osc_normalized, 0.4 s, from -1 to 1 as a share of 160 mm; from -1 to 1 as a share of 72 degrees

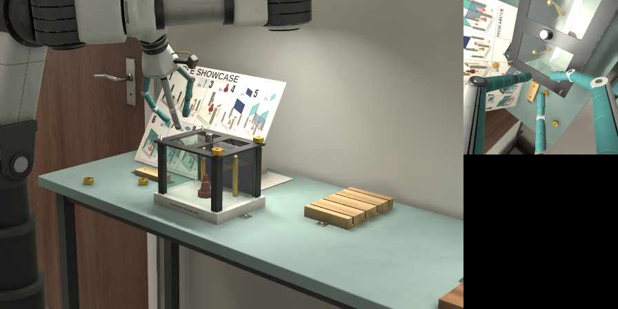R 425 -70 206, 44 15 -88, -89 20 -41, 36, tips 0 -24 199, 21 12 199, -21 12 199. Base. Camera -795 -1332 637, 72 64 -28, 67 -74 1

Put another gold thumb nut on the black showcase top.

[0.063, 0.343, -0.092, -0.126, 0.014, 0.290, 0.59, 0.000, 0.000, 0.000, 0.000, 0.000, 0.000, 0.000, 0.000, 0.000, 0.000, 0.000, 0.000]
